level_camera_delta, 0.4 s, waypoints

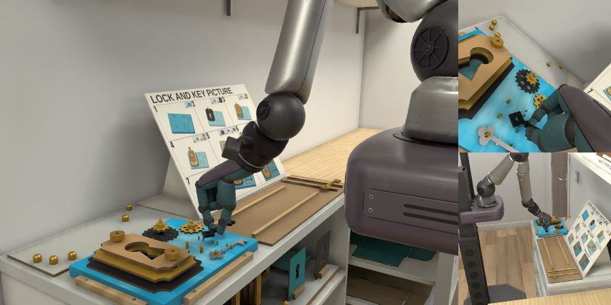R -22 299 736, 0 100 0, -84 0 55, 0, tips 15 40 124, 16 55 125, 7 46 63, -11 43 56, -22 42 50. Base. Camera 346, 0 22 98, 100 0 0

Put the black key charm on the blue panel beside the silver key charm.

R491500478500501500500t501511496i502489496m500499501r501500500l500500500 B500500500
